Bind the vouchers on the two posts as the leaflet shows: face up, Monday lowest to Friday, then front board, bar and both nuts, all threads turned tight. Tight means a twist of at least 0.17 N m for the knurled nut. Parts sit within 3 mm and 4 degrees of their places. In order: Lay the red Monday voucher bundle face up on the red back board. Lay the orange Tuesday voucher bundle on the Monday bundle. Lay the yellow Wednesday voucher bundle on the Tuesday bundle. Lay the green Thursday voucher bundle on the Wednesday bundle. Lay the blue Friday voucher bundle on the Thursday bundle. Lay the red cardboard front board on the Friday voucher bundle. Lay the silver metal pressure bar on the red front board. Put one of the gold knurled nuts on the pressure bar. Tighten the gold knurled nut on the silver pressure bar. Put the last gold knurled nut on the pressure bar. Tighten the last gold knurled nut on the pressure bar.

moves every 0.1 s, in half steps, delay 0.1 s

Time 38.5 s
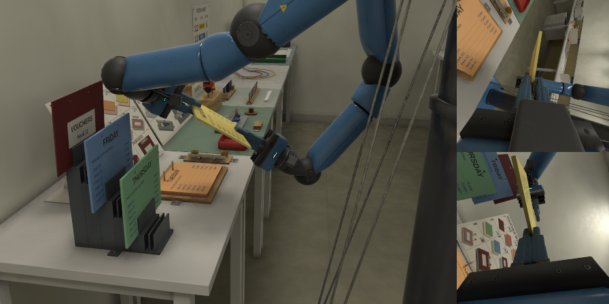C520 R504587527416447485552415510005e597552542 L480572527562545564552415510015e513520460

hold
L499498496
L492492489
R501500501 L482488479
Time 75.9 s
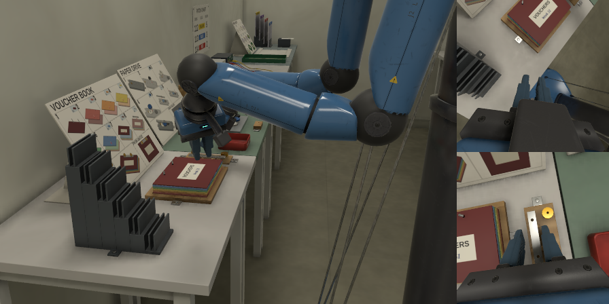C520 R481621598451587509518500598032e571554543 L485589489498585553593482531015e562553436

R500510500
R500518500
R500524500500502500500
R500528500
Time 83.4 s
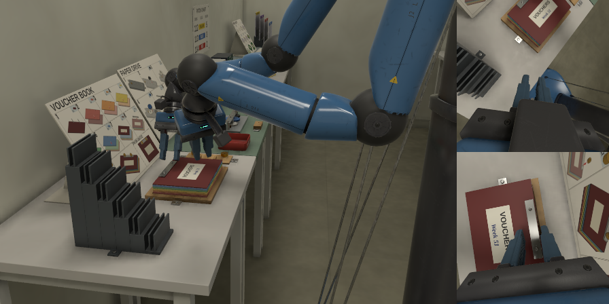C520 R458618560492589456402499518030e534543556 L485589488498585553593482531015e562553436

R524500599526500495500
R529504605528500495500
R531506607531500495500
R531508604530500493500
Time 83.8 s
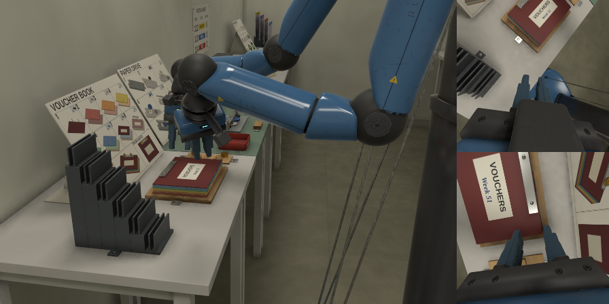C520 R464618582495597475402500518038e535543560 L485589489498585553593482531015e562553436

R530510602530500493500
R528516595528500495500
R523522575521498496500
R518526553516500499500
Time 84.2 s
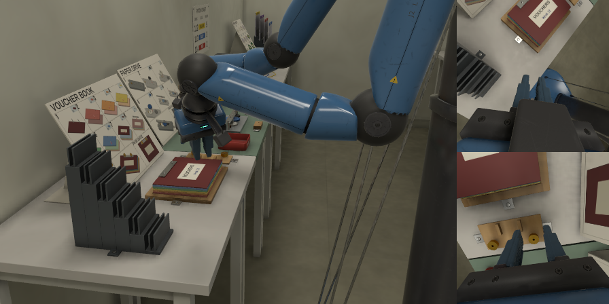C520 R470621603499600495402500518038e536542564 L485589489498585553593482531015e562553436

R509524527510500499500
R504518510
hold
hold
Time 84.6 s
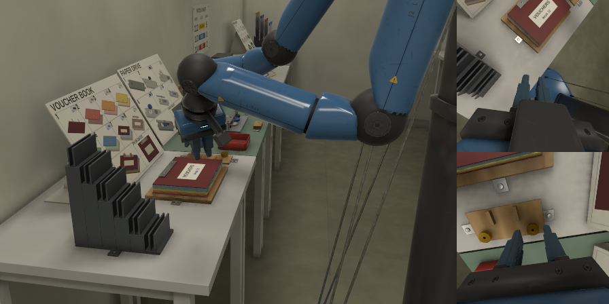C520 R472626609500600500402500518038e535541566 L485589489498585553593482531015e562553436

hold
hold
R500506500
R500514500
R501520499
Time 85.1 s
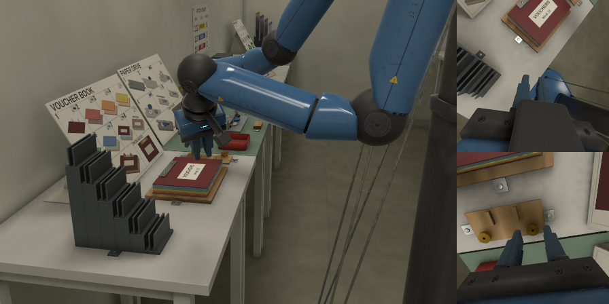C520 R472626609500600500402500518038e535540567 L485589489498585553593482531015e562553436

R503524500
R501522501
R500514500
R500506500
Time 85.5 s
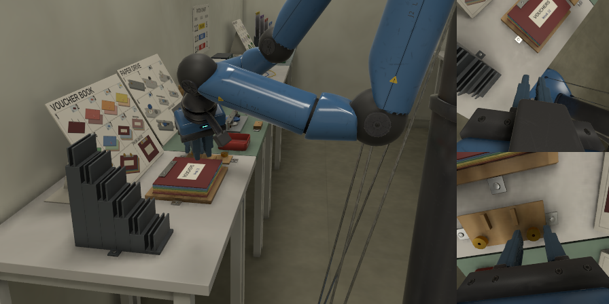C520 R472631609500600500402500518038e533539568 L485589489498585553593482531015e562553436

hold
hold
R501500499500502500462
hold
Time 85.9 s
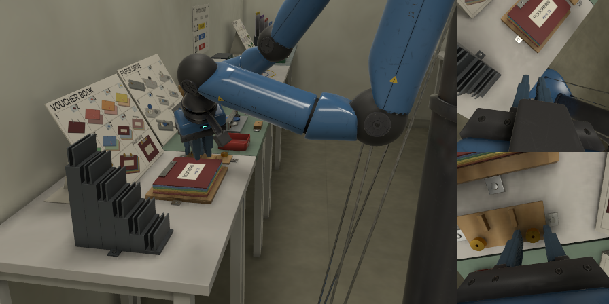C520 R472632609500600500402500518038e532538569 L485589489498585553593482531015e562553436

hold
hold
hold
hold
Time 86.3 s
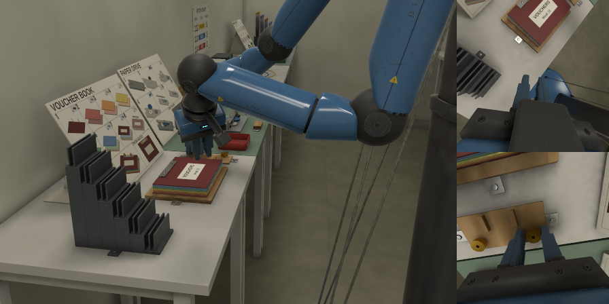C520 R472632608500600500402500518025e532538568 L485589489498585553593482531015e562553436

R500498500
R499490499500498500500
R497482497500496500500
R495474489500490500500
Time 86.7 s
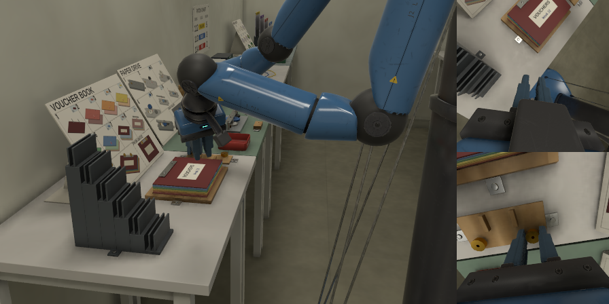C520 R472632608500600500402500518024e532539568 L485589489498585553593482531015e562553436

R490468479500484500500
R485468467500476500500
R482474459499468499500
R481478454499464499500
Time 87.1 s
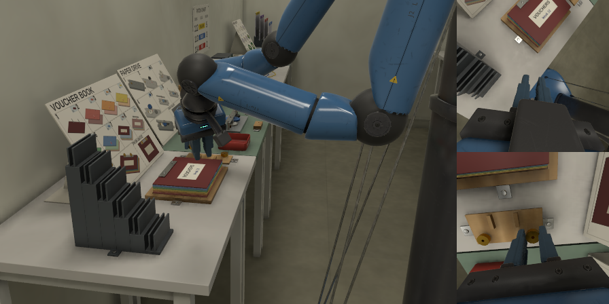C520 R470625604500600500400500506024e535541564 L485589489498585553593482531015e562553436

R480482453499464499500
R481484452500464500500
R482484453499464501500
R484488452497464500500
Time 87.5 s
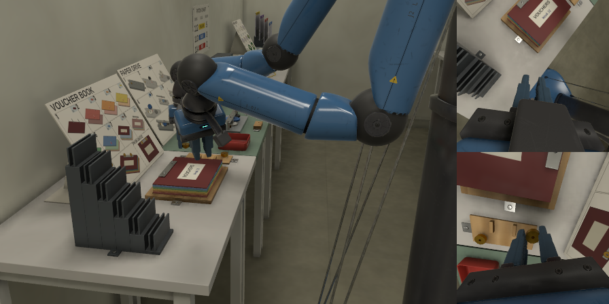C520 R466621594501600500402501478024e535543559 L485589489498585553593482531015e562553436

R484490452499464499500
R485490450500464500500
R485492450500464500500
R485494450500464500500
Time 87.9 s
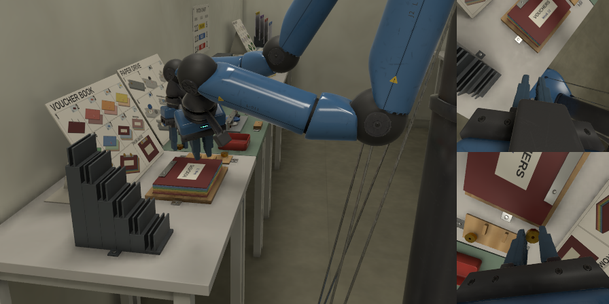C520 R462619583501600500412501452024e535544555 L485589489498585553593482531015e562553436

R484494452500462500500
R485496450499462501500
R485496450499464501500
R488498450500464500500
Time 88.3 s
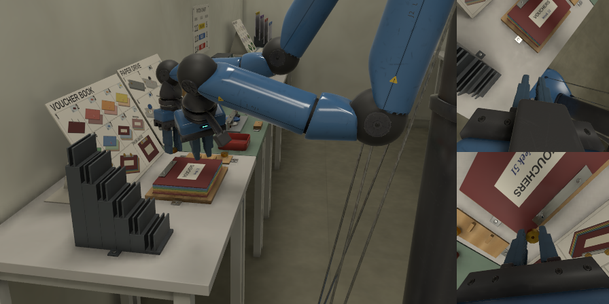C520 R459618572501600500429500429024e534544551 L485589489498585553593482531015e562553436

R488498450500464500500
R488498450500464500500
R487498452499464501500
R488500450499464501500
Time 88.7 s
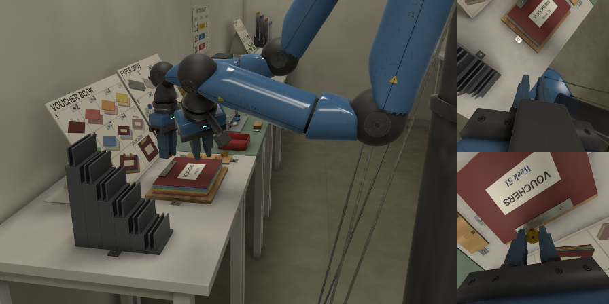C520 R456617561501600500452501413024e533544547 L485589489498585553593482531015e562553436

R488500450500466500500
R489502455500472500500
R491504462499478501500
R493506473499486501500
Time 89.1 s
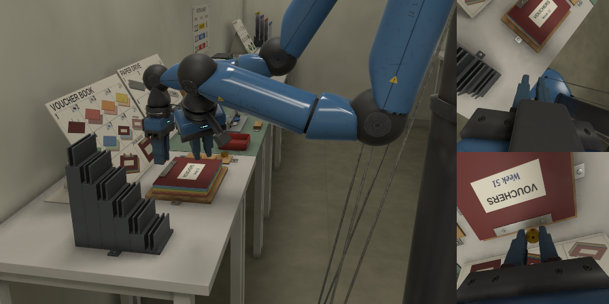C520 R453618551500600500475500403024e531543543 L485589489498585553593482531015e562553436

R496504484500494500500
R499502493
R500500497500498500500
R500500500
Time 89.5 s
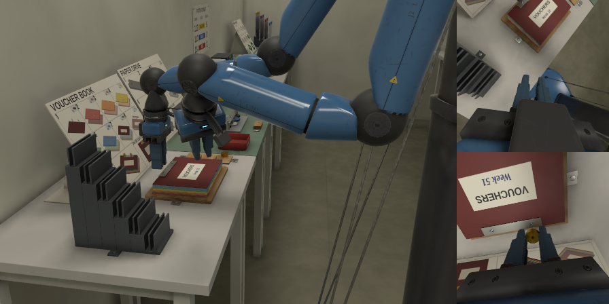C520 R452619546500600500481500402024e530543542 L485589489498585553593482531015e562553436

hold
hold
R503498500
R507500499
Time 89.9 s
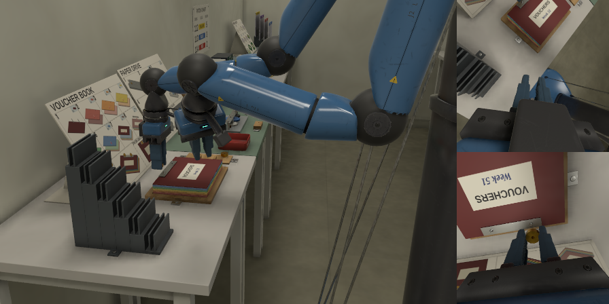C520 R452619546500600500482500402024e530543542 L485589489498585553593482531015e562553436

R513502499
R516504499
R513506499
R508508500
